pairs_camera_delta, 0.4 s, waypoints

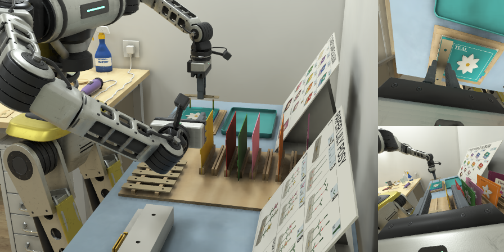R 1 -20 1153, 24 -35 91, 97 7 -23, 50. L 42 -107 1706, 2 93 37, -23 36 -90, 21. Base. Camera 585, -1 -93 -36

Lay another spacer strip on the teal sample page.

R: position x=+0 y=+0 z=+0 | L: position x=+0 y=+6 z=+2 rotation rx=+0.0 ry=-0.5 rz=-0.2 grip=-21 | base forward=+0 left=+0 turn_left=+0.0
